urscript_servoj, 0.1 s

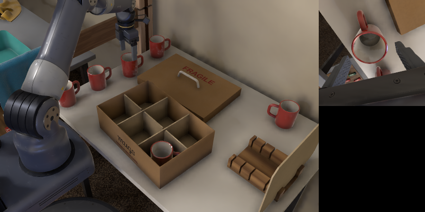R joints -26 61 52 -1 68 36, 599 260 116, -1 -2 -100, -17 -99 2, 86. Torso joints 482. Base. Camera -147 -693 914, 51 53 -68, 72 -70 0
servoj([-0.4522, 1.0627, 0.9142, -0.0113, 1.1797, 0.6274])
rq_move(56)
set_torso([0.482])
set_base([0.000, 0.000, 0.0000])

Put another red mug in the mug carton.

servoj([-0.4554, 1.0761, 0.9069, -0.0082, 1.1645, 0.6253])
set_base([0.000, 0.000, 0.0001])
